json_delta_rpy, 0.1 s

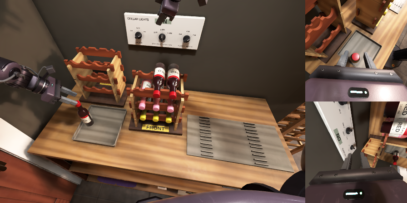R 700 -166 521, 62 17 -77, -77 32 -55, 26. L 636 255 227, 9 -58 -81, -99 -16 0, 48. Base. Head -12 50. Camera 133 -15 729, 62 -13 -77, -21 -98 0

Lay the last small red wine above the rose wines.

{"left": {"position": {"x": 0.2, "y": 0.0, "z": -6.0}}}
